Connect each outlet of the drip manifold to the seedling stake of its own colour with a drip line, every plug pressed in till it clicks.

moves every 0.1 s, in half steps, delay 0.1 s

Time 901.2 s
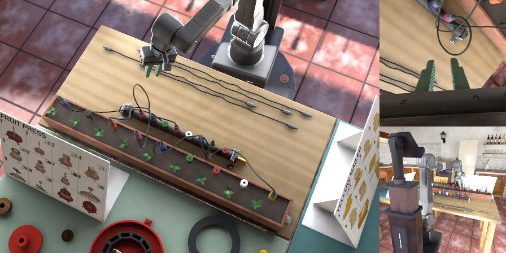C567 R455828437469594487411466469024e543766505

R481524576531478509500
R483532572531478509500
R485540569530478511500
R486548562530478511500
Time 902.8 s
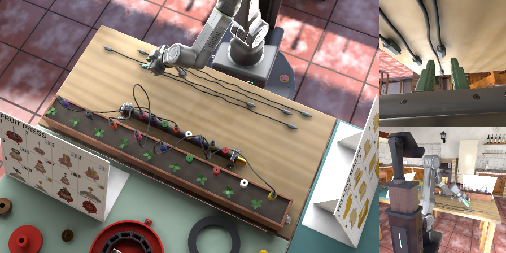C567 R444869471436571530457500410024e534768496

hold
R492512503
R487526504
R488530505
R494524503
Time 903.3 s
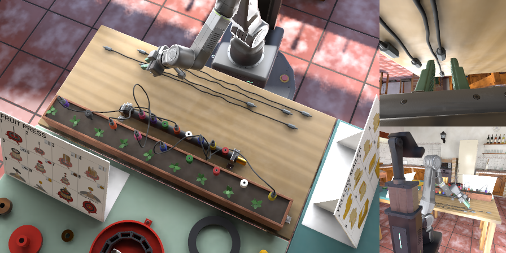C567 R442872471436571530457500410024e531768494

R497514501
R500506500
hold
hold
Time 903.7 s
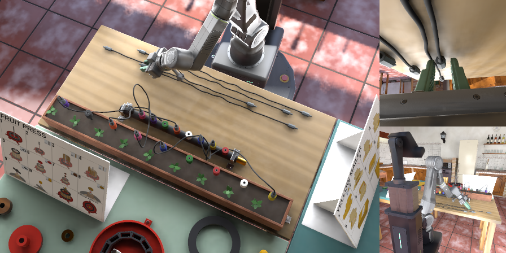C567 R441875472436571531457500410025e529769492

R502502501500500500475
hold
hold
hold
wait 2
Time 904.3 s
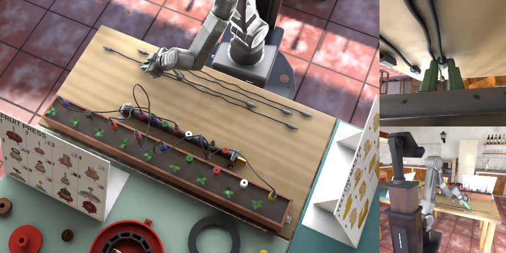C567 R441875472436570531457500410015e529769492

hold
hold
hold
R501486498490506497500
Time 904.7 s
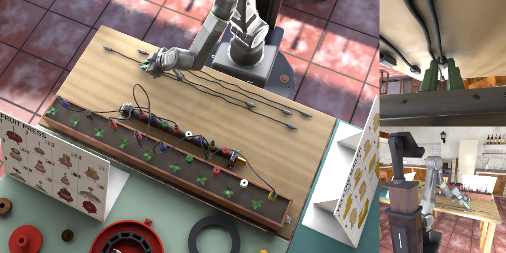C567 R441875472436570531457500410014e529769492

R503466495481512493500
R509436487475518492500
R515418476472522490500
R520410470470524489500
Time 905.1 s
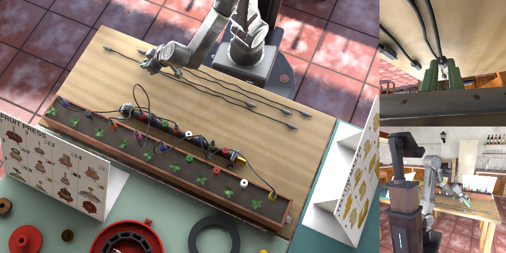C567 R442868470441576527450492414014e534767497

R523412465470522489500
R524414458472522490500
R526418455472522490500
R528420449470522489500
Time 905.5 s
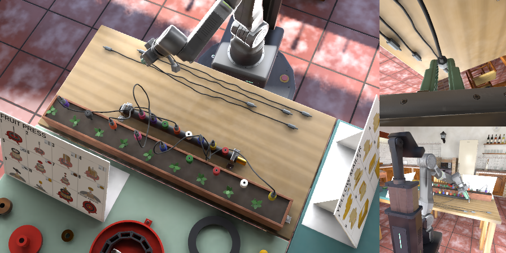C567 R447849463452586518435479427014e542766504

R532424447470524489500
R535430441470524489500
R537436438470522489500
R539444433469522491500
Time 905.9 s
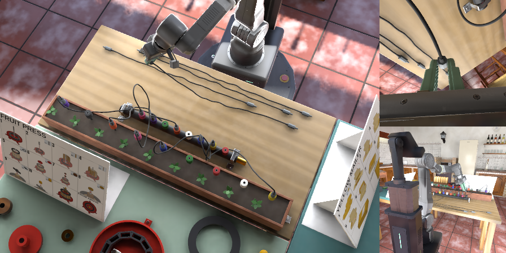C567 R453833451461592506421470446014e545766507

R542452427469522491500
R545462422470522489500
R546470420470522489500
R547480418470522489500
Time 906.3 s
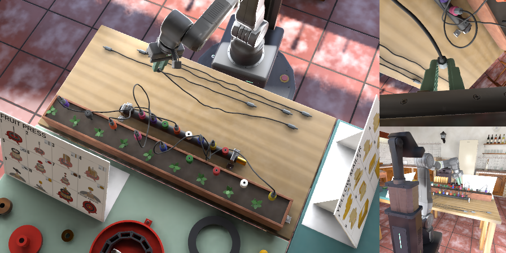C567 R464821433469594489411467470014e546766506

R548488417468522488500
R549498415467522490500
R548508417469522491500
R547520418470522489500
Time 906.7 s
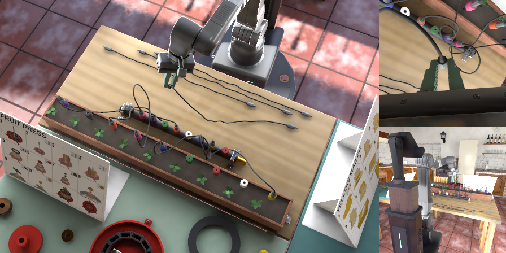C567 R474819415473592472405470493014e546766505

R545534422470522489500
R540550431469522491500
R535566441467522490500
R525580457467522490500
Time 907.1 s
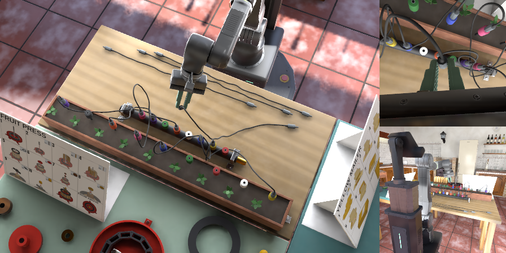C567 R482826401474587459404477513014e546766503

R516590472469522491500
R510586485469522491500
R505576494472522490500
R502554501475518492500
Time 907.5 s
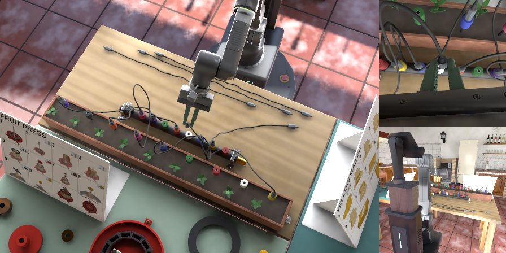C567 R487844393472578444406490533014e545766501

R501532503480514494500
R501514503
R502504501496502498500
hold
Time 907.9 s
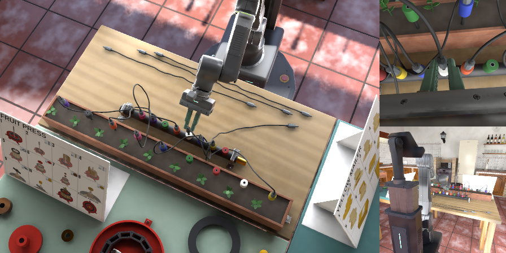C567 R487852393469571436410500543014e545766500

hold
hold
R497508501498500504500
R500518500495500504500
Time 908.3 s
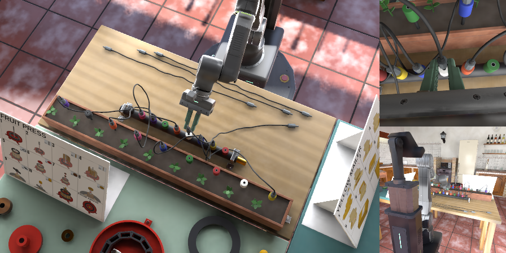C567 R487852393470571436410501544014e545766500

R500520500
R502518501
R502520501
R502524501
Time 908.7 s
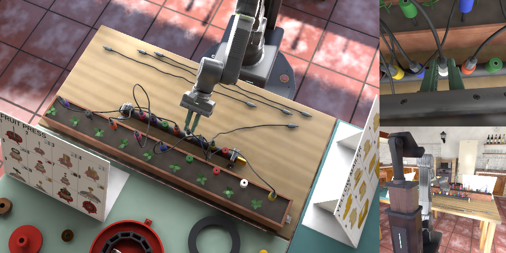C567 R487856393468569435410500544015e544766498

R500530500
R500534500
R500534500
hold
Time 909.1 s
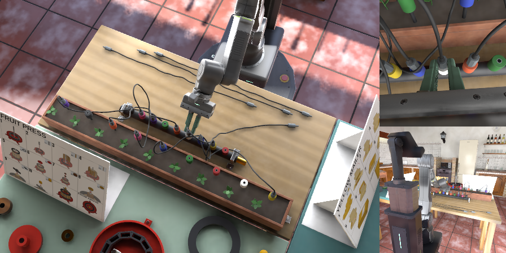C567 R487859393468567433410500543015e543767496

R500520500
R502510501
R502502501
R502494501
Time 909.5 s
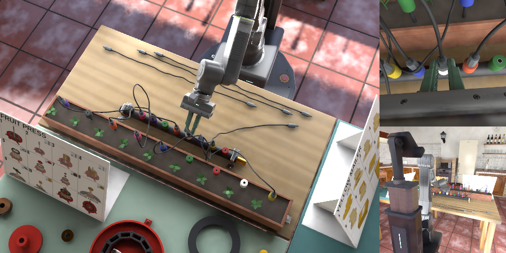C567 R487859393468567433410500543014e543767496

R502492501
hold
hold
R500492500497500501510
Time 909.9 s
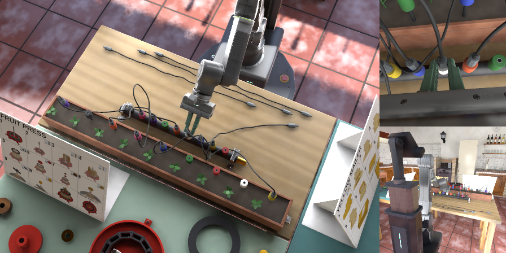C567 R487859393468569435410500544014e544767496

hold
hold
hold
hold
R500500504500500500500
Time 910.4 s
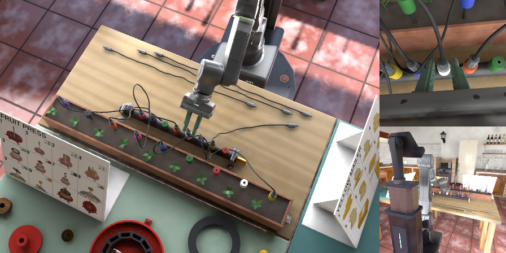C567 R487858393468569435410500544024e544767496

R503496508
R508484515
R514464525503504495500
R519440532507508486500
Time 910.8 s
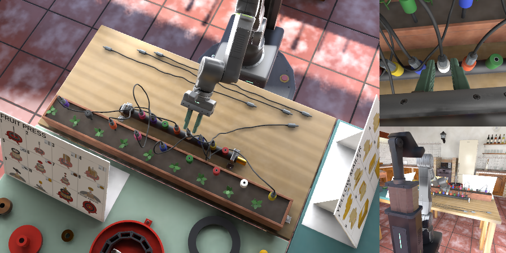C567 R488856395468569435410500544024e545766499

R526426532511512479500
R535420525516516474500
R544424516517518471500
R555432511518520469500
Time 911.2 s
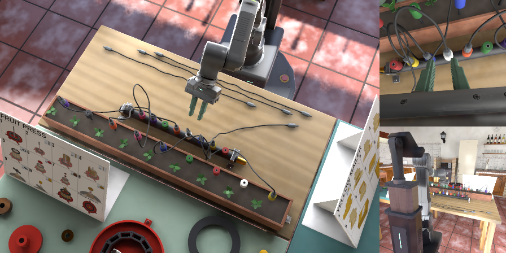C567 R494840401474579444416510553024e549765511

R567444505518520469500
R577458504517518471500
R584472503517518471500
R589484503517518471500
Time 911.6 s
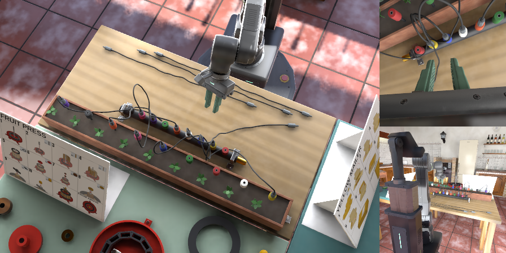C567 R509829402486590458428520566024e549765513

R590494504517518468500
R590502504517518468500
R590508504517520471500
R590516504517520471500
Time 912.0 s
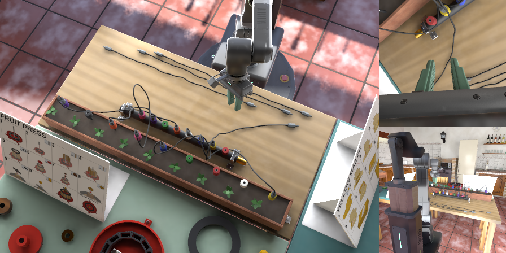C567 R528828403502596470442525578024e549765511

R589522503518518469500
R584528503518518469500
R582536502516518470500
R580542503516518470500
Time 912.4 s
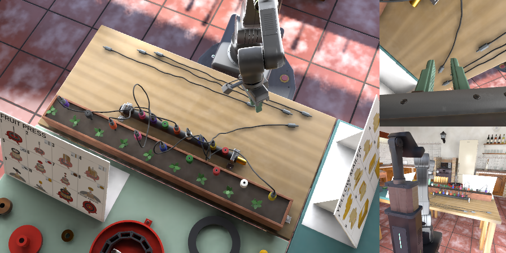C567 R547833404519596482460525588024e549765507

R574548505517518471500
R570554505517520471500
R566560503516520470500
R562564503517518468500
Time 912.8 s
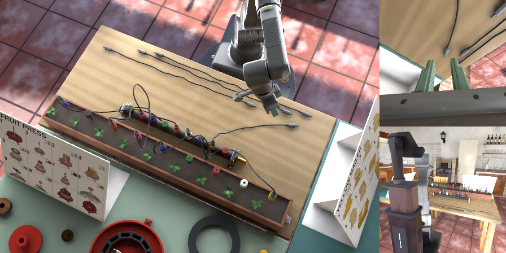C567 R565846405540591490480519596024e550766500

R557566503516518470500
R553570503516518470500
R546568503516518470500
R535564502516518470500
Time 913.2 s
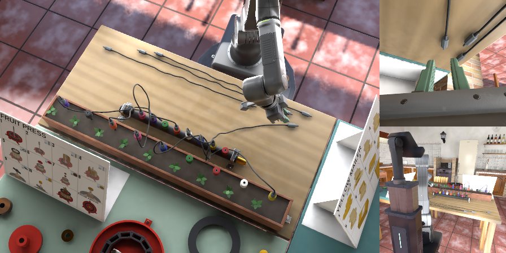C567 R575859405556582494495511599024e550767493

R524550501514516473500
R513534500511514479500
R507518499507508486500
hold
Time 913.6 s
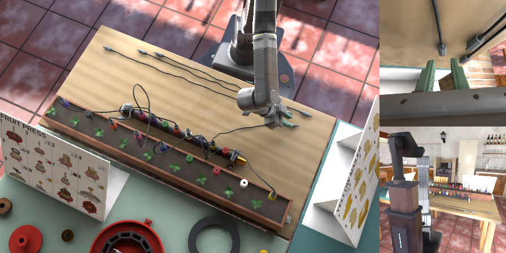C567 R580869405570571494508500600024e549769482

hold
hold
hold
R508514502500502500500
R514528503
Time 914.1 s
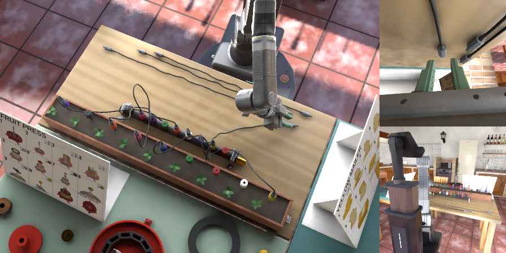C567 R580869405571571494508500600024e549770482

R512530502
R504522500
R502514501
hold
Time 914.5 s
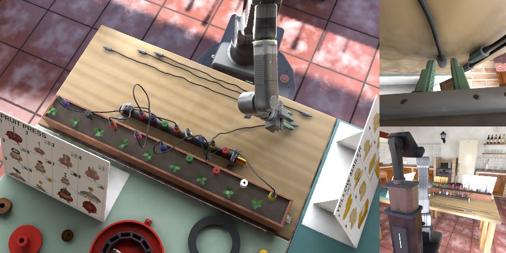C567 R582875405571571494508500600024e550771479

R499502502
R499500502500500500475
hold
hold
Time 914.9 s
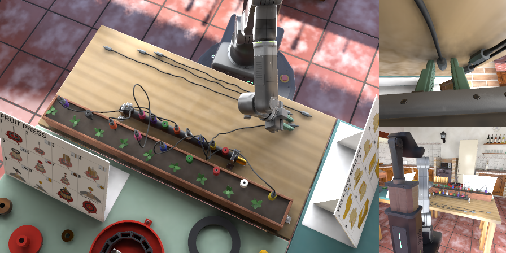C567 R583876405571571494508500600024e550771478

R499500502
hold
hold
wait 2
R498482499497496510500
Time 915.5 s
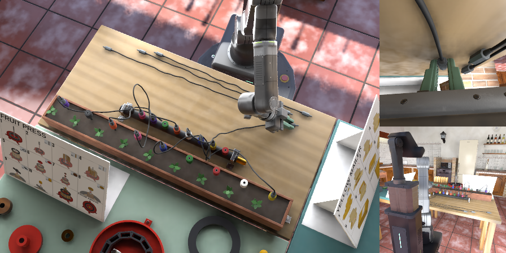C567 R583876405571571494508500600014e550771478

R497462496494494520500
R493434492492492528500
R484416483492490532500
R479408476491488534500
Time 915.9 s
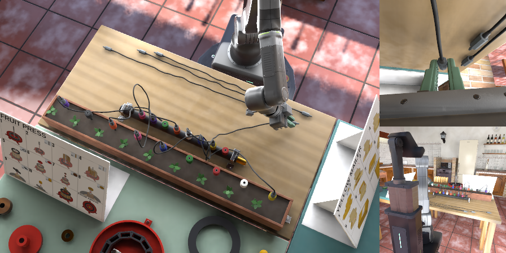C567 R581863403557582494502506600014e552768488

R476408472491488534500
R472410467491488534500
R468414461491488534500
R466418457491488534500
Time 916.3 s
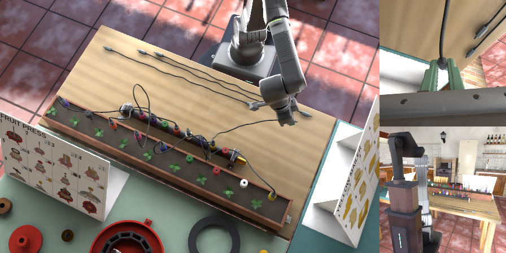C567 R575844396535594493490511599014e553768491

R463422454491488534500
R459428449491488534500
R452434444490488533500
R448444439490488533500
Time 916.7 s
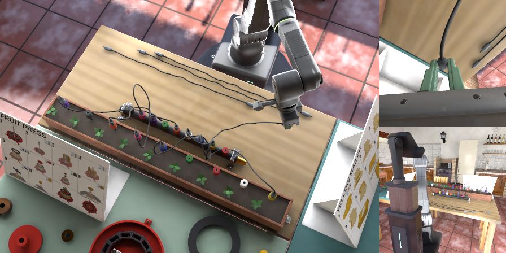C567 R567829386514598489480513597014e555769486

R444452435491488534500
R442464429491490534500
R439474426491490534500
R438484425491488534500
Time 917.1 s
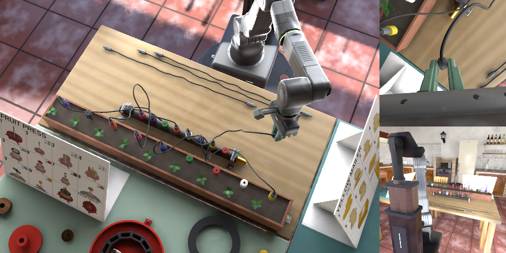C567 R555820371491598483469513594014e557772475

R435492426491488536500
R435504426489488535500
R437516427489488535500
R443534432490488533500
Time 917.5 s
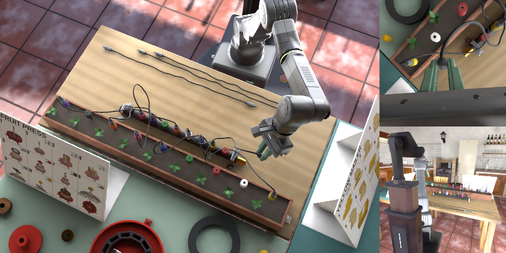C567 R540820353466590474456509589014e559780459

R451550443490488533500
R467564465491488536500
R483568485491488534500
R496554495492490528500
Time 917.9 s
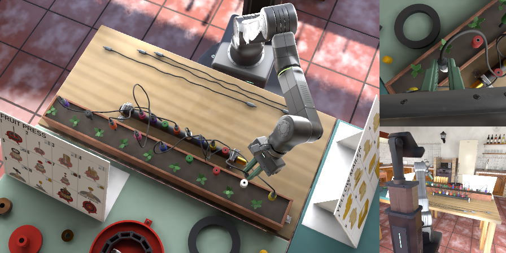C567 R533831344449579466448503585014e559782455

R499534502493492519500
R501516503495494509500
R500504504498498504500
R498498504
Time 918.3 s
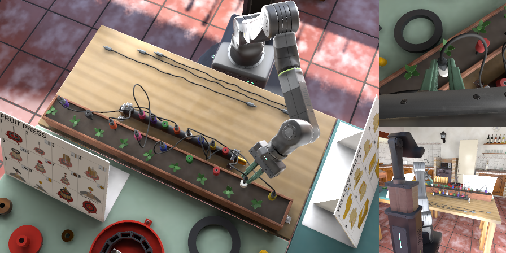C567 R533838343442571460443500582014e560781456

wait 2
R499498502
R499502502
R497508501
R497514501
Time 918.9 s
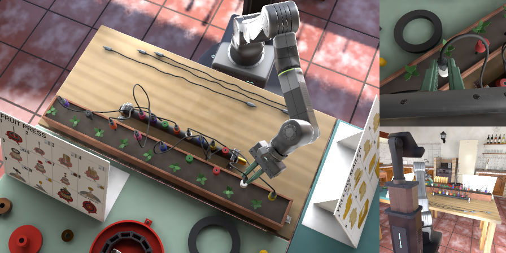C567 R533838343441571460444500583014e560781456

R499516502
R499518502
R499522502
R499528502
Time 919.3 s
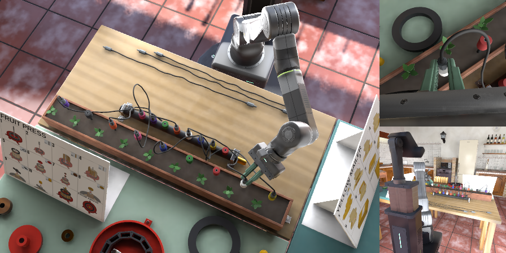C567 R532841343441570460444500583014e561782455

R499532502
R499536502
R499530502
R499526502
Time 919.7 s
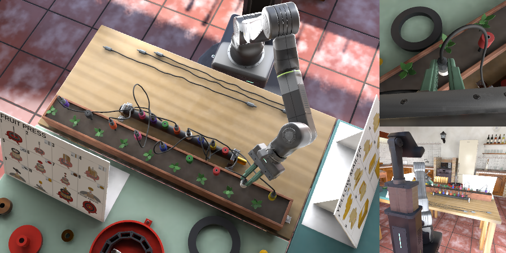C567 R533844343440569459444501583014e561782455

R499516502
R499508502
R499498502
R499494502
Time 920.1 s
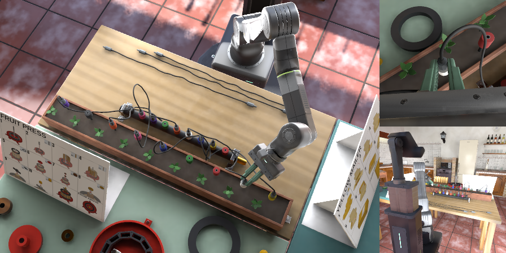C567 R533844343440569459444500583014e561782455

hold
hold
R499494502500500500510
hold
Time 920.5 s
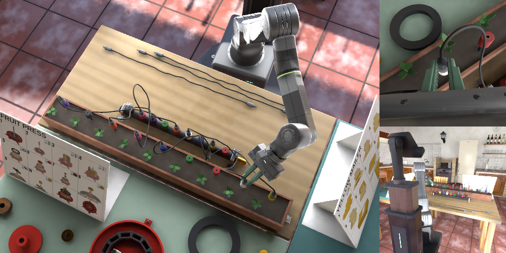C567 R532844343441571461444500583014e561782455

hold
hold
hold
hold
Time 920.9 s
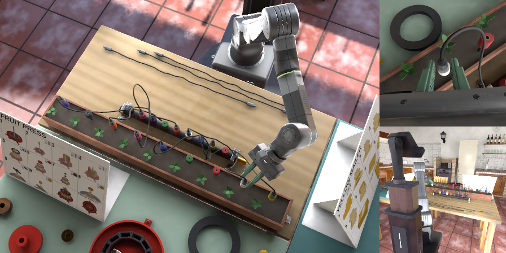C567 R532843343441571461444500583024e561782455

R500498504
R507488508
R515476515499502497500
R526460525498506490500
R532446534499510479500
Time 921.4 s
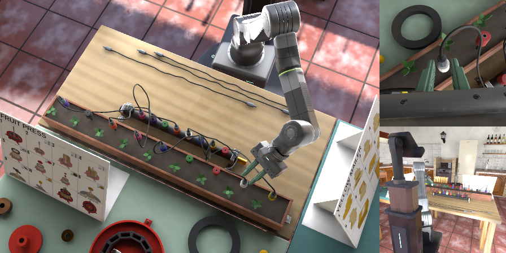C567 R535840345442572461445501583024e561781456

R527442548500514473500
R514450559500518469500
R503466572501518467500
R498478578501518467500
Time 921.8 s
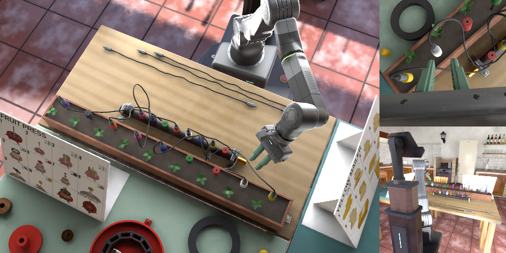C567 R540829355454582467456511589024e560777465

R498486582501518467500
R498492582500518466500
R498498582500518466500
R498502582501518467500
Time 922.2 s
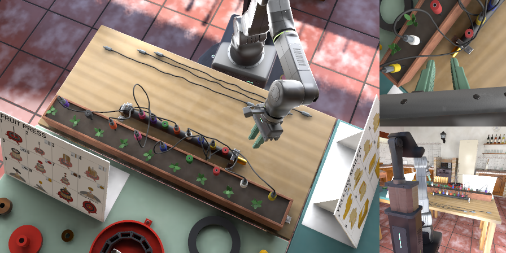C567 R539827373472592472472520594024e555771479

R498506582501518467500
R497510580501518467500
R497516580501518467500
R498522578501518467500
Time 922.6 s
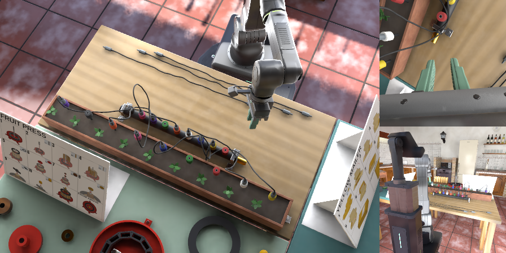C567 R539829390491596475490524596024e551767495

R499526576501518467500
R498532573501518467500
R497538571501518467500
R499544567501518467500
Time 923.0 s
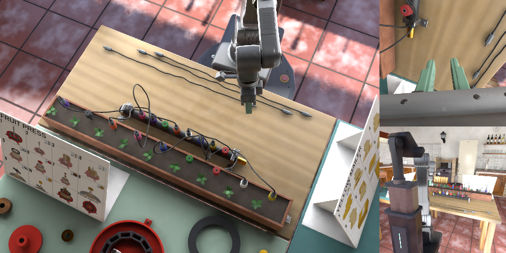C567 R538835406512596475509524597024e549765509

R499548563501518467500
R499552558501518467500
R499558554501518467500
R499562549501516467500
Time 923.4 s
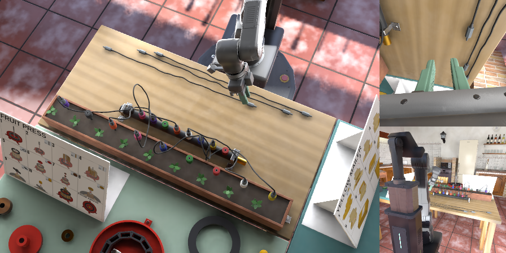C567 R538848421535590472530518594024e551766519

R500566543500516469500
R503568538500518469500
R505564530501518467500
R506556519501518467500
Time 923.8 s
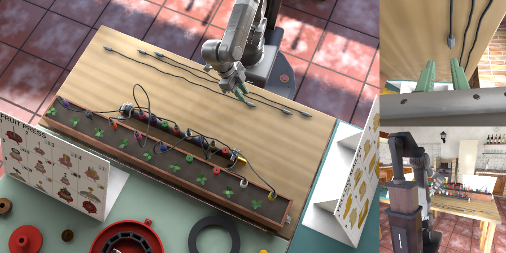C567 R539861428549581467544510589024e551765517

R505542507502514474500
R504526502500510482500
R502512501501506489500
hold
